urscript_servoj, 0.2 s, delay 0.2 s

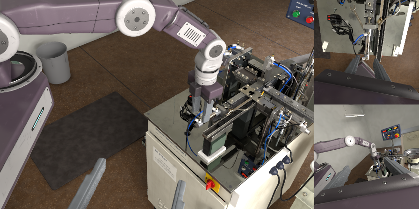R joints 26 42 120 70 88 23, 390 -74 1280, 13 98 -14, 98 -15 -11, 110. L joints 26 86 44 0 50 -170, 513 407 947, 0 0 -100, 59 -81 0, 44. Torso joints 892. Camera 441 -327 1678, -7 72 -69, 100 10 0
servoj([0.4553, 0.7411, 2.0906, 1.2241, 1.5293, 0.4040]) # right
rq_move(0) # right
servoj([0.4535, 1.5007, 0.7707, 0.0025, 0.8689, -2.9692]) # left
rq_move(154) # left
set_torso([0.892])

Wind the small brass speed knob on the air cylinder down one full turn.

servoj([0.4557, 0.7401, 2.0919, 1.2238, 1.5292, 0.4036]) # right
servoj([0.4490, 1.1128, 1.3685, -0.0097, 0.5211, -2.9558]) # left
